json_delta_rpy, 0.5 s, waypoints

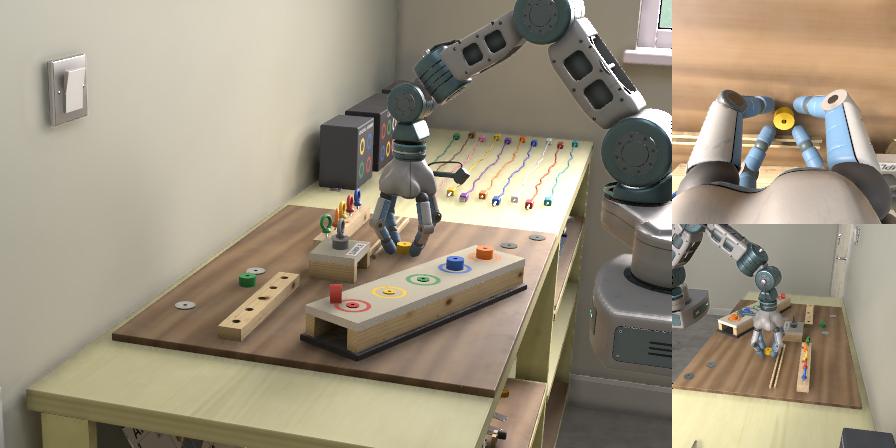R 532 -226 30, 0 0 -100, 67 74 0, 42, tips 0 -30 158, 30 0 157, 0 30 157, -31 0 158. Base. Camera 112 1625 614, 27 -92 -28, -96 -29 3

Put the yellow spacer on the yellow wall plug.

{"arm": {"position": {"x": -0.1, "y": -0.2, "z": 0.2}, "rotation": {"roll": -0.1, "pitch": -0.1, "yaw": 0.0}, "grip": 0.16, "thumb": {"thumb_x": 0.0, "thumb_y": 10.0, "thumb_z": 0.1}, "index": {"index_x": -7.9, "index_y": 0.0, "index_z": 0.0}, "middle": {"middle_x": 0.0, "middle_y": -7.9, "middle_z": 0.0}, "ring": {"ring_x": 9.5, "ring_y": 0.0, "ring_z": 0.1}}, "base": {"forward": 0.1, "left": 0.0, "turn_left": 0.0}}
